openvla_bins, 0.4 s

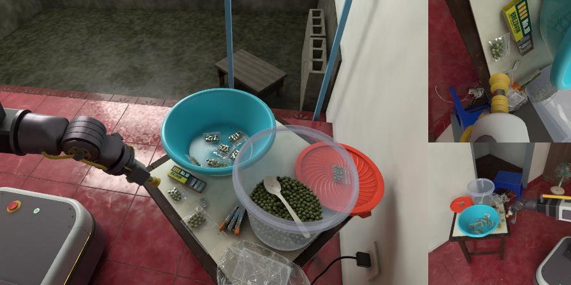R -133 94 635, 55 52 65, 61 -78 11, 40. Camera 615, -8 -64 -76

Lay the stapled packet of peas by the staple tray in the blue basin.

143 133 138 128 95 148 0
